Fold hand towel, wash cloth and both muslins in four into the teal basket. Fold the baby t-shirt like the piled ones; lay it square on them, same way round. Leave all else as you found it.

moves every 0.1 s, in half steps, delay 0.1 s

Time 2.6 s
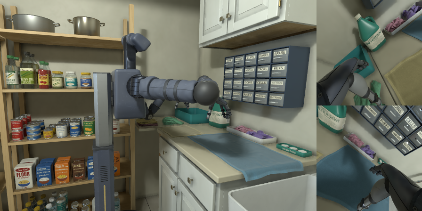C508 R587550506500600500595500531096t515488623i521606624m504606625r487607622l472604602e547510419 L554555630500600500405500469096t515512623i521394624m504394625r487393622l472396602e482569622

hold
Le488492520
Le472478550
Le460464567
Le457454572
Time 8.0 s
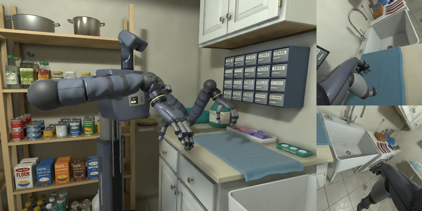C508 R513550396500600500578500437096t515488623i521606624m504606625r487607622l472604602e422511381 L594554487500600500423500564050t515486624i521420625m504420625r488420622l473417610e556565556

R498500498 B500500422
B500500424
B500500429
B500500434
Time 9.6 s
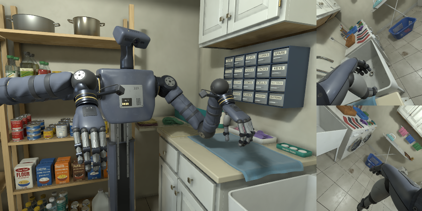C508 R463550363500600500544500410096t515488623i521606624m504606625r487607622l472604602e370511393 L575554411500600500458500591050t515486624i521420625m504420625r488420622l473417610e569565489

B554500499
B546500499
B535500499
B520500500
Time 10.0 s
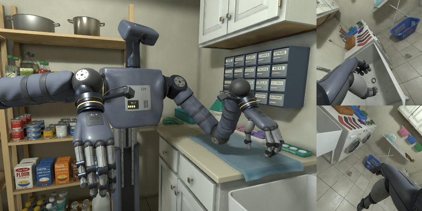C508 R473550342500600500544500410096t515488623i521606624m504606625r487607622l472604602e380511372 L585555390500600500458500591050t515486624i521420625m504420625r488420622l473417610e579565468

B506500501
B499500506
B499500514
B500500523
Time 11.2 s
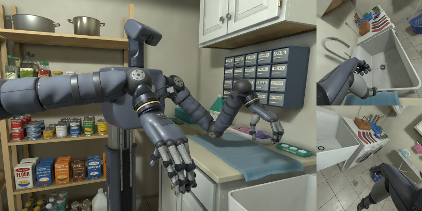C508 R512550347500600500567500425096t515488623i521606624m504606625r487607622l472604602e413511350 L606554424500600500435500576050t515486624i521420625m504420625r488420622l473417610e581565493

B500500575
B500500578
L500500502 B500500581
B500500583
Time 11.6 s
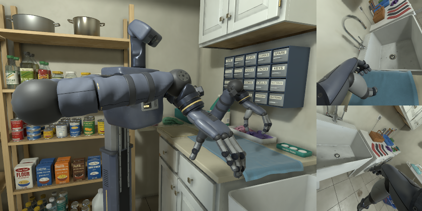C508 R541550361500600500582500443096t515488623i521606624m504606625r487607622l472604602e444511341 L615554457500600500419500559050t515486624i521420625m504420625r488420622l473417610e575565517

R500500500 B500500584
B500500584
B500500584
B500500583
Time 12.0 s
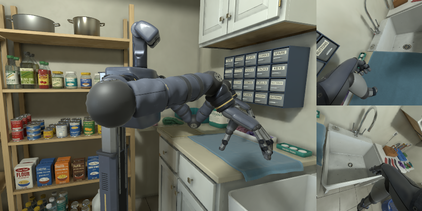C508 R569550383500600500594500465096t515488623i521606624m504606625r487607622l472604602e479511339 L616555495500600500407500537050t515486624i521420625m504420625r488420622l473417610e562565543

B500500582
B500500580
B500500576
B500500572
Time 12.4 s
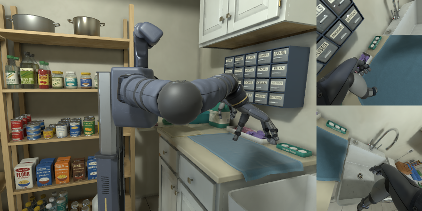C508 R589550410500600500599500489096t515488623i521606624m504606625r487607622l472604602e513511346 L607555530500600500401500513050t515486624i521420625m504420625r488420622l473417610e544565564

B500500568
B500500563
L500498498 B500500557
R500500498 B500500551
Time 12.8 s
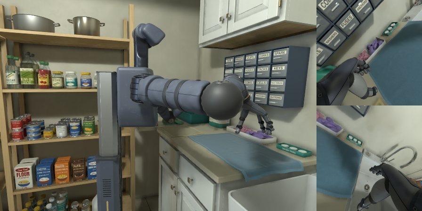C508 R600550436500600500600500509096t515488623i521606624m504606625r487607622l472604602e539511358 L594555557500600500400500493050t515486624i521420625m504420625r488420622l473417610e524565578

B500500545
L500500498 B500500539
R498500498 B500500532
B500500524
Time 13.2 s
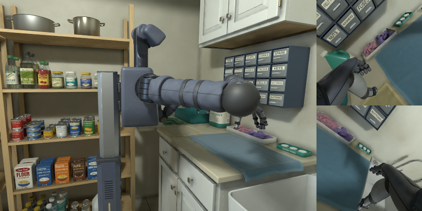C508 R605550453500600500598500522096t515488623i521606624m504606625r487607622l472604602e555511369 L583554573500600500402500480050t515486624i521420625m504420625r488420622l473417610e510565585

R500500496 B500500516
L502500498 B500500508
hold
hold
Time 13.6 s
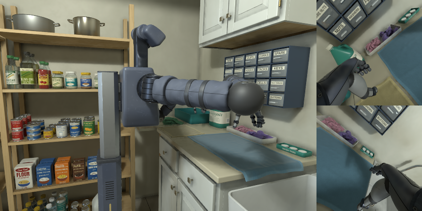C508 R606550458500600500597500526096t515488623i521606624m504606625r487607622l472604602e561511374 L579555577500600500403500476050t515486624i521420625m504420625r488420622l473417610e505565587

hold
hold
hold
Le492490517
Le479470545
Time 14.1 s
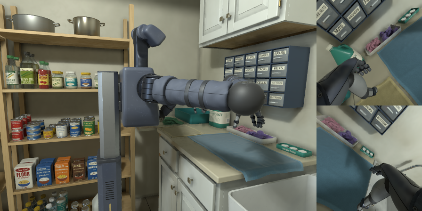C508 R606550458500600500597500526096t515488623i521606624m504606625r487607622l472604602e561511373 L580555577500600500403500476050t515486624i521420625m504420625r488420622l473417610e505565587

Le471454562
Le470446564
Le471442560
Le473438556
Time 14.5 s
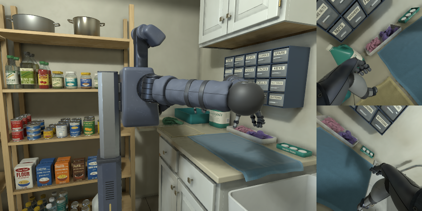C508 R606550458500600500597500526096t515488623i521606624m504606625r487607622l472604602e561511373 L580555577500600500403500476050t515486624i521420625m504420625r488420622l473417610e500557598

Le476436549
Le477434545
Le481434539
L500498500e484436532
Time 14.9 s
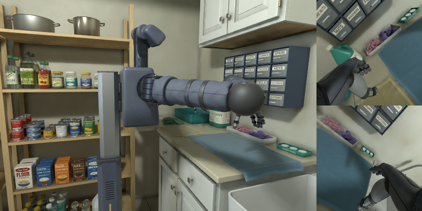C508 R606550458500600500597500526096t515488623i521606624m504606625r487607622l472604602e561511373 L580555577500600500403500476050t515486624i521420625m504420625r488420622l473417610e494543609

Le487438526
Le490456517
L500500500
hold
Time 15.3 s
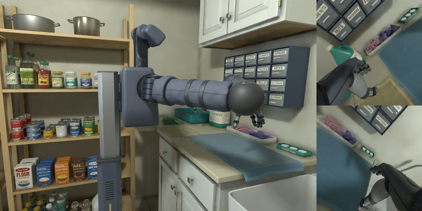C508 R606550458500600500597500526096t515488623i521606624m504606625r487607622l472604602e561511373 L580554577500600500403500476050t515486624i521420625m504420625r488420622l473417610e492531614

hold
R497510488t500502501i500498501m500498500r500498500l500498501 L490506483t500497500i500503500m500503500r500503500l500501500
R493520475500498500500t500510501i500490501m500489500r500489500l500492504 L480512466500498500500t500496500i500502500m500501500r500505500l500505500
R488528467t500511501i500489501m500488500r500488500l500492504 L474518455500496500500t501486498i500507499m500504499
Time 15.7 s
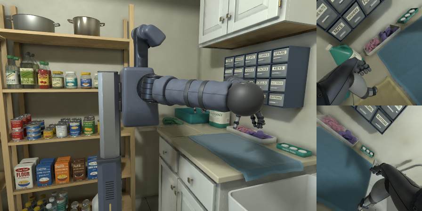C508 R605551457500600500597500526096t515489624i521604625m504605625r487605622l472603603e560511373 L578556575500600500403500476048t515485624i521422625m504421625r488421622l473418610e491531614

R488530465500498500500t500513500i500488500m500488500r500489500 L474520453500496500500t500497500i500502500m500501500
R488536467500496500500t500512500i500489500m500488500r500488500l501494503 L474526455500496500500t500489498i500507499m500505499
R488540467500496500500t500513500i500488500m500488500r500488500l501487503 L474532457500496500500t499505501i500500501m500502501
R488544469t500514500i500488500m500488500r500488500l500482502 L474536457500496500500i500499500m500501500
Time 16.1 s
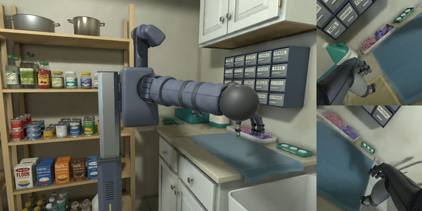C508 R603558449500600500596500528067t515506624i521588626m504588625r488588622l472594608e553513366 L573560565501600500404501473033t516475623i521428625m504425625r488424622l473422609e492534613

R488544469500496500500t500511500i500489500m500489500r500489500 L475538459500496502500
R488546471t500507500i500497500m500498500r500495500l500496500 L477540461500496502500i500499500
R489548473500498500500t500499500i500497500m500497500r500498500l500499500 L478542467500496500500
R487548477500498500500t500503500i500496500m500498500r500498500 L480544472e499518490
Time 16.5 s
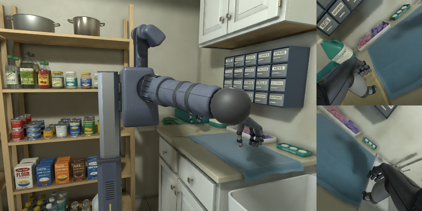C508 R600568443500600500595500530045t515518624i521577626m504578625r488577622l472578609e546515361 L568569556500600500405500470041t515481625i521425625m504425625r488424622l473422610e494540611

R488548481t501514498i500490499m500494499 L483544478500498500500
R490548485t500503500i500498500m500499500 L486546482
R492548485t500497500i500502500m500499500 L488548483
R492546487m500501500 L490546487
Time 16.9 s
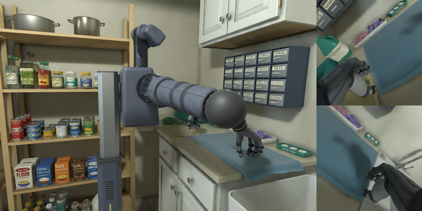C508 R598579439500600500595500531034t516524624i521571625m504574625r488575622l472577609e542516358 L564579552500600500405500469041t515481625i521425625m504425625r488424622l473422610e493544609

R493540491 L493540491
R496522497i500501500 L495524495
hold
hold
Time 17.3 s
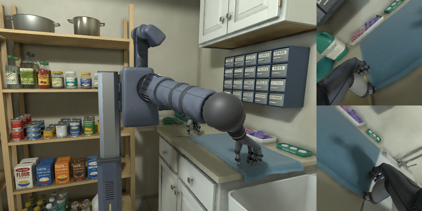C508 R597586437500600500595500531041t515519624i521574625m504575625r488575622l472577609e540518358 L563586550500600500405500469041t515481625i521425625m504425625r488424622l473422610e491548607

hold
R500500500
R500502500 L500500500
R500508500 L500506500
R500514500 L500514500
R500516500 L500518502
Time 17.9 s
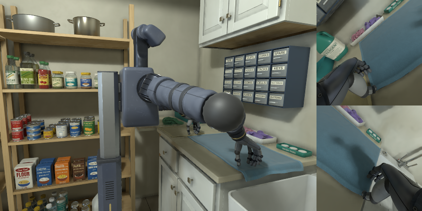C508 R597587437500600500595500531041t515519624i521575625m504575625r488575622l472577609e541518358 L563587550500600500405500469041t515481625i521425625m504425625r488424622l473422610e491548607

R502516500 L500516502
R500510500 L500510500
hold
hold
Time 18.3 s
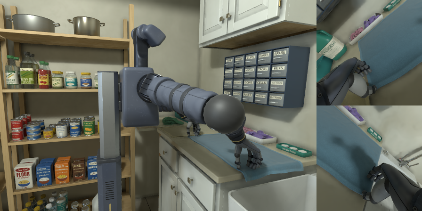C508 R597589437500600500595500531041t515519624i521575625m504575625r488575622l472577609e541519358 L563589550500600500405500469041t515481625i521425625m504425625r488424622l473422610e490549607

hold
R500500500 L500500500
R502502500 L500504500
L500506500
R500502500 L500506500
R498502500 L500506500
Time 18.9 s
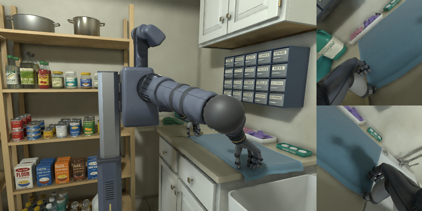C508 R597590437500600500595500531041t515519624i521575625m504575625r488575622l472577609e541519358 L563590550500600500405500469041t515481625i521425625m504425625r488424622l473422610e490549607

R498502500 L500506500
R500502500 L500508500
hold
R500504502 Lm500500501
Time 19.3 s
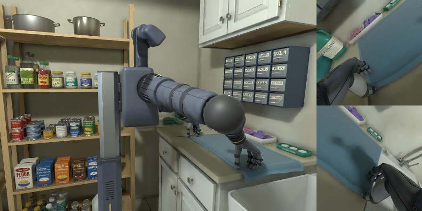C508 R597590437500600500595500531041t515519624i521575625m504575625r488575622l472577609e541519358 L563591550501600500405500469041t515482625i521426625m504425625r488424622l473422610e490550606

Lt501499500
hold
hold
R500502500
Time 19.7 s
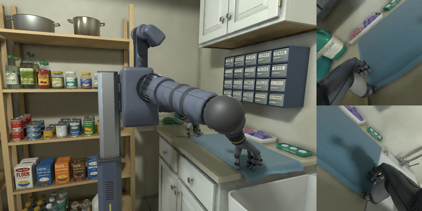C508 R597591437500600500595500531041t515519624i521575625m504575625r488575622l472577609e541520359 L563591550501600500405501469041t515482625i521426625m504426625r488424622l473422610e490550606

R502504500m500500501 L500508500
hold
R500504500
R500506500 Lt501499499
Rt499500501
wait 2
Li501499500
L498508500m499499500
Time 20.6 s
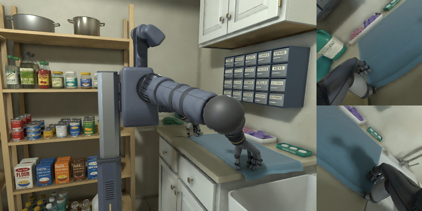C508 R597591437500600500595500531040t515519625i521574625m504575625r488575622l472577609e541520359 L563591550501600500405501469040t515481624i521425625m504425625r488424622l473422610e490550606

Lt500500501
Rt500500499i500501500
Lm500499501
Rt500506500i500495500m500495500r500495500l500495500 Lt500496500i500504500m500504500r500505500l500503500
Rt500505500
Ri500495500m500495500r500495500l500495500 Lt500496500i500505500m500505500r500505500l500504500
R500506500t500505500i500495500m500495500r500495500l500495500 Lt500496500i500505500m500504500r500505500l500504500
